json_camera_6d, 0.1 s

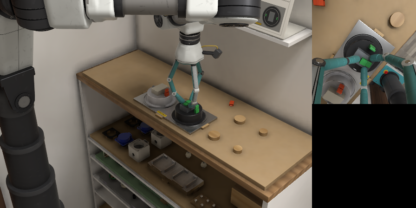R 100 -10 1374, 2 84 55, -67 42 -62, 23, tips 0 -16 199, 18 11 199, -15 9 199. Base. Camera 1688, -2 -84 -55
{"arm": {"position": [0.100, -0.010, 1.374], "rotation": [0.743, 0.354, -0.568, -0.669, 0.417, -0.615], "gripper": 0.023, "thumb": [0.000, -0.016, 0.199], "index": [0.018, 0.011, 0.199], "middle": [-0.015, 0.009, 0.199]}, "base": [0.000, 0.000, 0.000]}

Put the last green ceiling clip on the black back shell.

{"arm": {"position": [0.100, -0.016, 1.371], "rotation": [0.743, 0.354, -0.568, -0.669, 0.417, -0.615], "gripper": 0.024, "thumb": [0.000, -0.016, 0.199], "index": [0.017, 0.010, 0.199], "middle": [-0.016, 0.009, 0.199]}, "base": [0.000, 0.000, 0.000]}
